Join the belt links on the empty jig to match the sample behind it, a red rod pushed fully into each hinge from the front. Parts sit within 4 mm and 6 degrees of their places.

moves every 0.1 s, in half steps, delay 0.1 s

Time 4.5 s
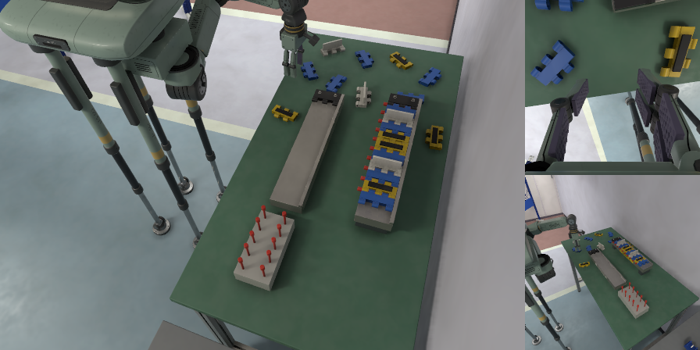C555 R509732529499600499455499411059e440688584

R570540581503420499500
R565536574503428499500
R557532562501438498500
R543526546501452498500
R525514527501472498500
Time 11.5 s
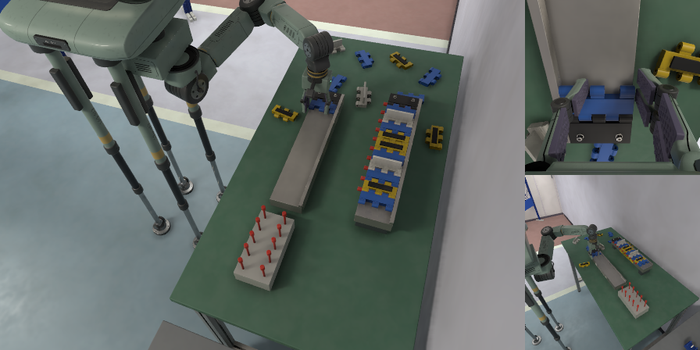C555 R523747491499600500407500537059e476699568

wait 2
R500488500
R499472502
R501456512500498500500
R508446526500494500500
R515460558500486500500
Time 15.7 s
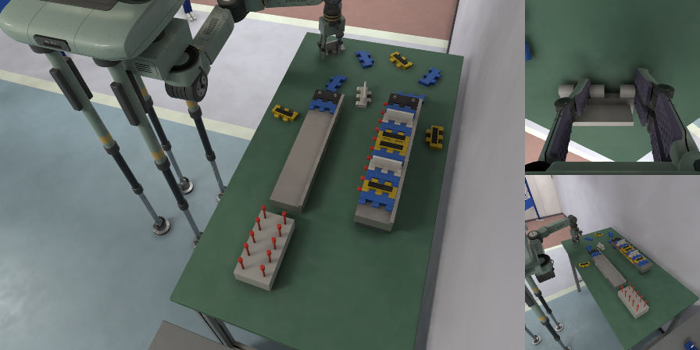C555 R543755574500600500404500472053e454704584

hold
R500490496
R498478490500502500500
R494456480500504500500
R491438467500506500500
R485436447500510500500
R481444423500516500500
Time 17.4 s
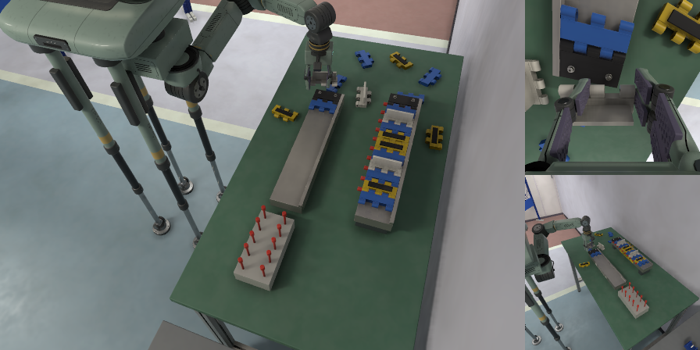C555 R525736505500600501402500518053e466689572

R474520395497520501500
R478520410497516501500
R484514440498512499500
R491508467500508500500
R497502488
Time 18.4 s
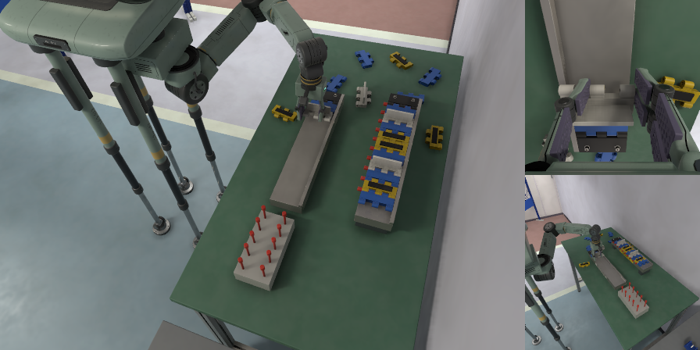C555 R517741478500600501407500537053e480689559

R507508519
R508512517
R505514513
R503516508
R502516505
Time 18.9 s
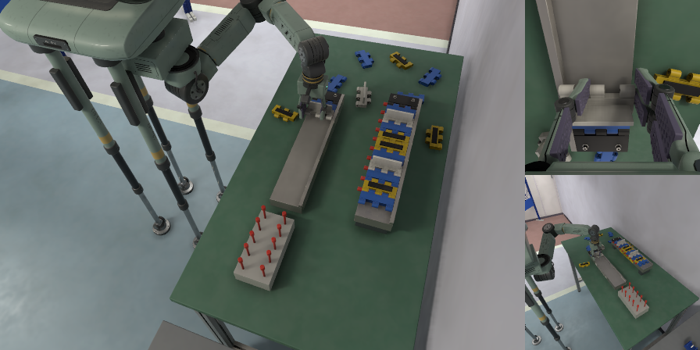C555 R519743482500600500407500537053e478691562

R501514503
R500510500
hold
hold
R500500500
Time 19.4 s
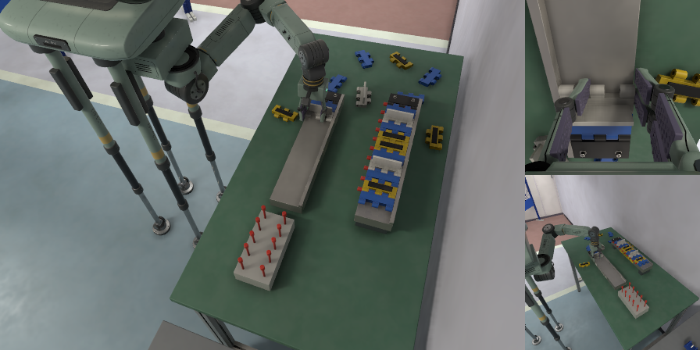C555 R519747483500600500407500537053e478693563

hold
R500500500499500502510
R500500500499500502506
hold
hold
hold
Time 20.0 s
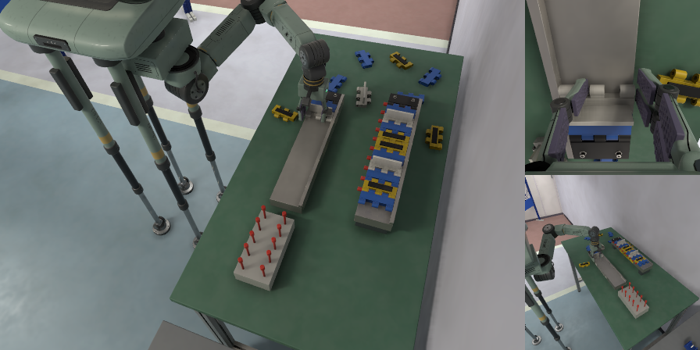C555 R519747483500600499407500537059e478693563

hold
R500486500
R500470500
R502446505501496498500
R508430512500488500500
R521442532500470500500e477464502
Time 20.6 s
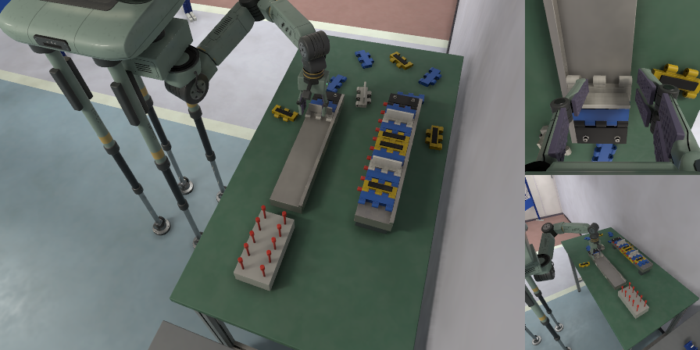C555 R520738483500600500406500535059e477690563

R535466554500450500500
R545488574500432500500
R555504587500422500500
R557518590500418500500e486522525
R557528590502416501500e494530523
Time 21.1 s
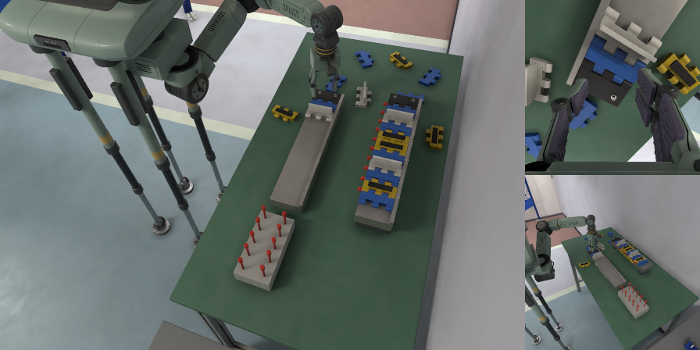C555 R531732501500600499402500478059e470684566

R555536587502420501500
R550542583503424499500
R542546566501438498500
R531548547501456498500
R517540525501476498500
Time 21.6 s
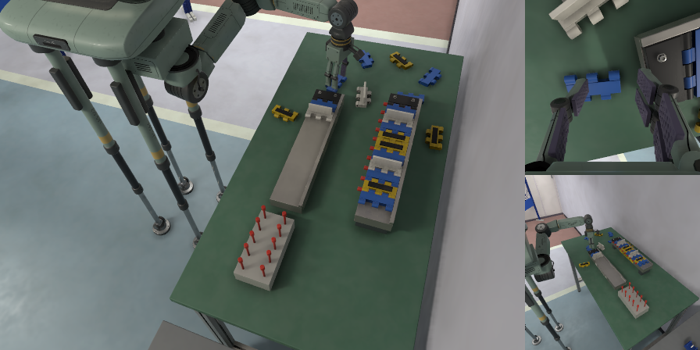C555 R544742521499600500435499424059e469690570

R505526509501492498500
R502512501501498498500
R500504500
hold
hold
R500506500
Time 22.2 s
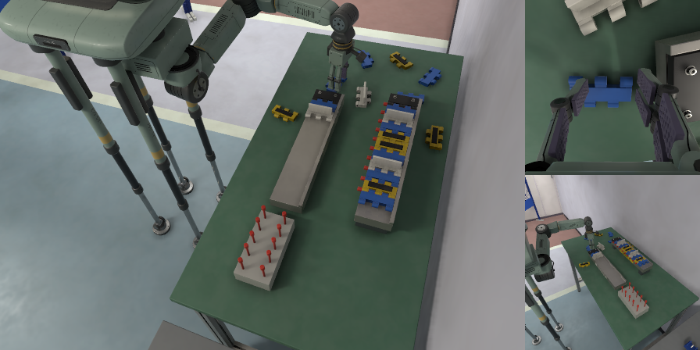C555 R546748524500600500444500417059e469692571

R499514497
R499526497500502500500
R499532497
R500528500
R500518500
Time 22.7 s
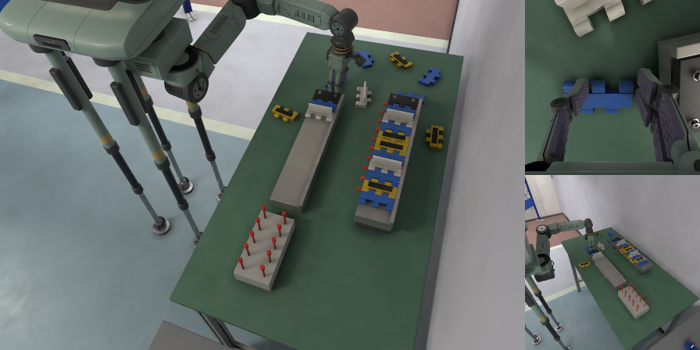C555 R546753524500600500443500418059e469694572

R500508500
hold
hold
R500500500500500500485
hold
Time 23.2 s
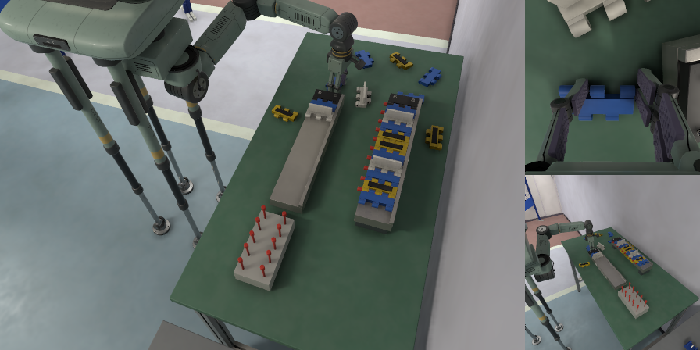C555 R546755524500600500443500418059e469695572

hold
hold
hold
hold
hold
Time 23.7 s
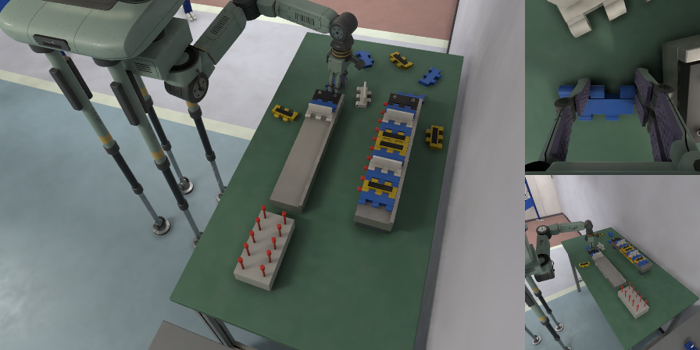C555 R546755524500600500443500418053e469695572

hold
R500488500
R500472500
R497450497500502500500
R493434490502508501500
R483432470502522501500
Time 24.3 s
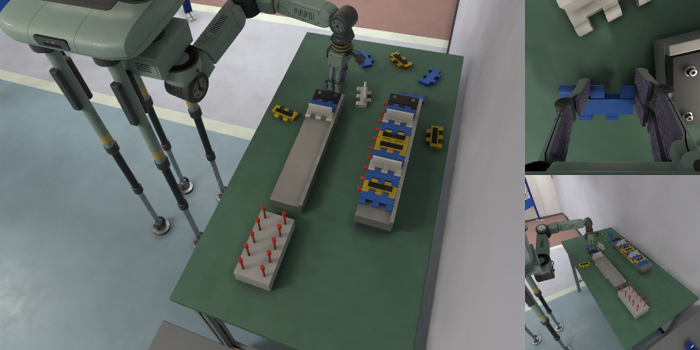C555 R546747523501600500442500419053e469693572

R472440447499536502500
R457452425499554502500
R446458407500568500500
R440468397500574500500
R438474392499578502500
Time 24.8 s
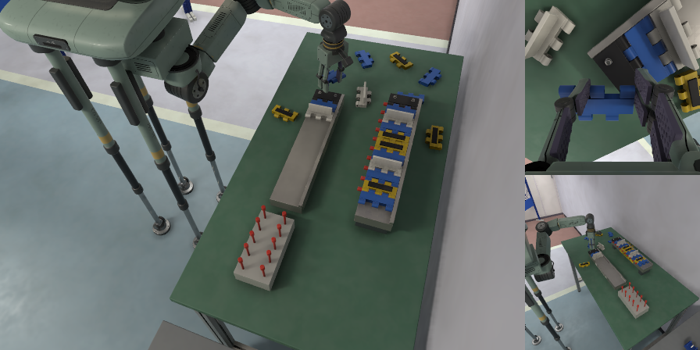C555 R535733505501600500412501453053e470686568

R438488392499578502500
R439500394499576502500
R444514401499572502500
R453522416499560502500
R469534444499540502500
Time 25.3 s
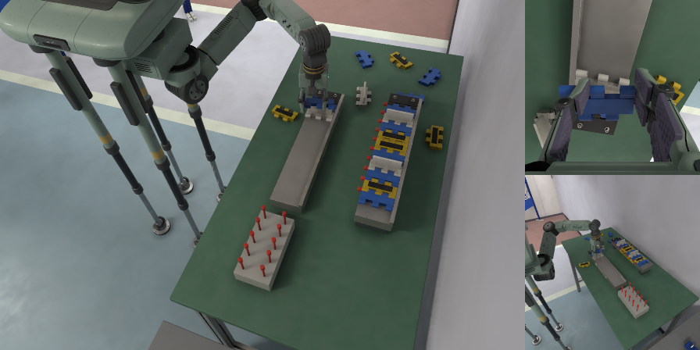C555 R518733477500600500402500522053e480687559

R483540470498522499500
R492534488497510501500
R499520497
R500510500
R500504500
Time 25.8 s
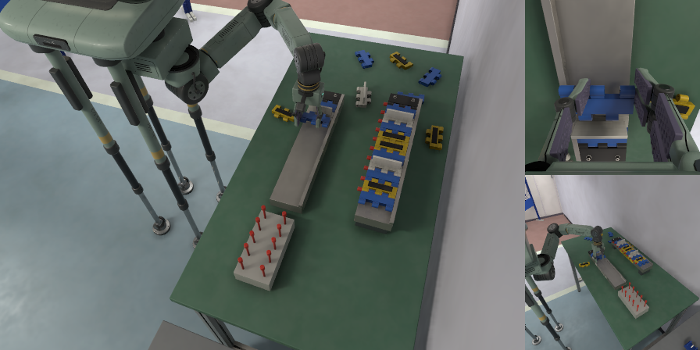C555 R515740471499600500407500537053e485692555

hold
hold
R503502503
R503506508
R504512511
R504518511498500499500
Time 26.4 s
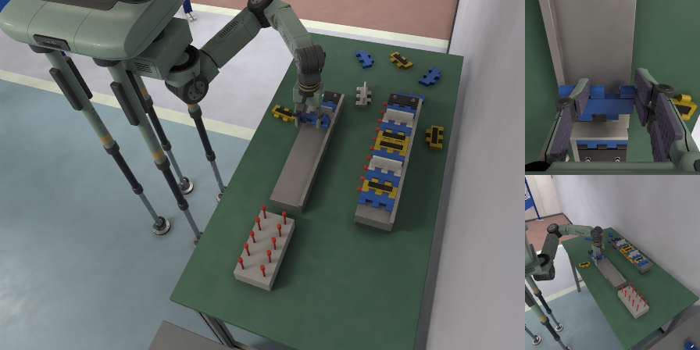C555 R515741472499600500407500537053e484693556

R505520509
R502518505500500500500
R501514503
R499510502
hold
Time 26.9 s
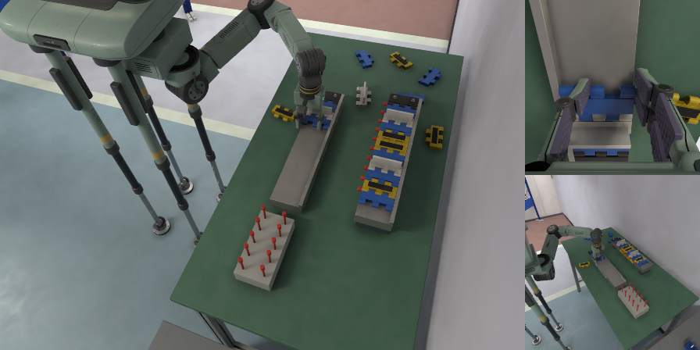C555 R516746474499600499407500537053e484695558

hold
hold
R502500501500500500510
R502500501500500500506
hold
hold
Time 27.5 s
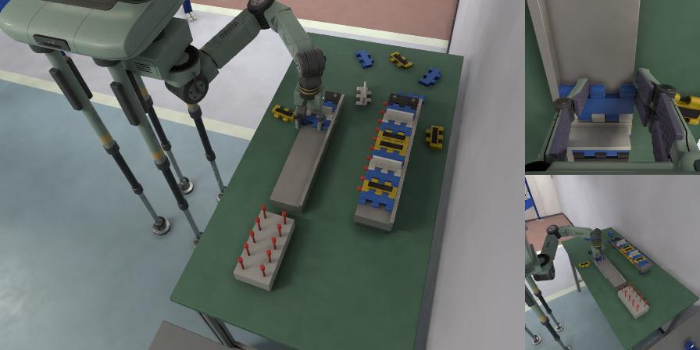C555 R516747474500600499407500537058e484696558

hold
hold
R500490500
R498476499500498500500
R497460501500492500500
R497452505500482500500
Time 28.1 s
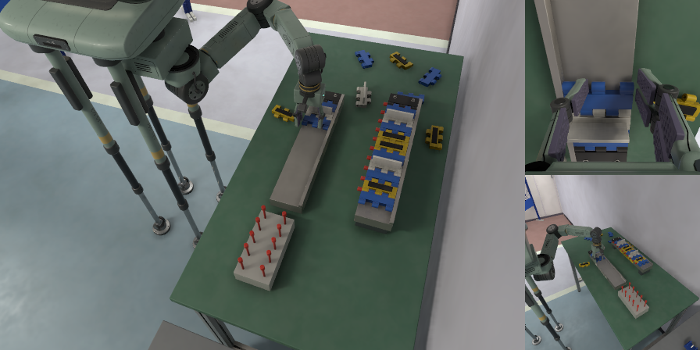C555 R516743474500600499406500535059e483694558

R494458513500460500500
R492468518502440501500
R487476523501428503500
R486482525499422502500e476490520
R486488525500420500500e477496520
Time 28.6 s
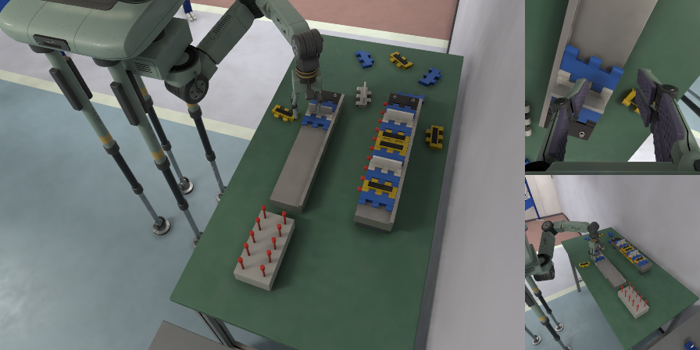C555 R514734478500600499401499487059e478685560

R489494524502420501500e481498518
R489496524502420501500e481500518
R486498525500420500500e476496518
R486498526500420500500e479504521
R486500525501418503500e476494518
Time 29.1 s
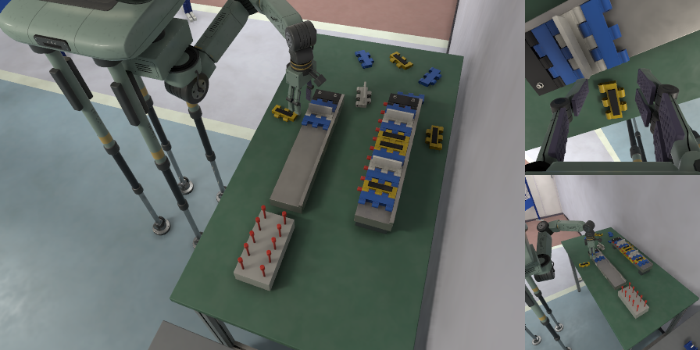C555 R510732485500600499437500423059e472685565

R489502524501418503500e475492517
R488502525502418501500e478502519
R486502525500420500500e474498519
R486504525500420500500e478506519
R486506525502420501500e476502518
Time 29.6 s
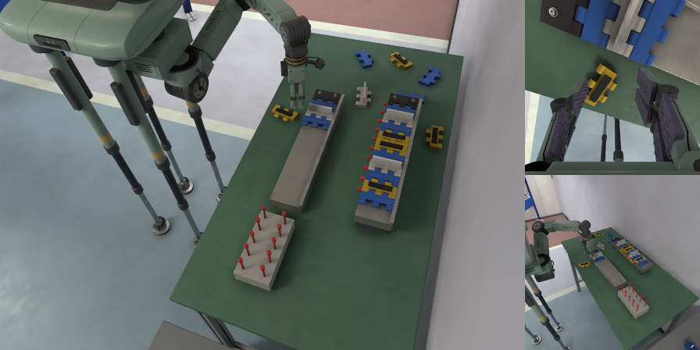C555 R507733492500600499508499400059e465684570

R488510525502422501500e476504518
R489524524500424500500e480512519
R488540521500428500500e477510520
R489554519500438500500e481514518
R492558516500452500500e494536517
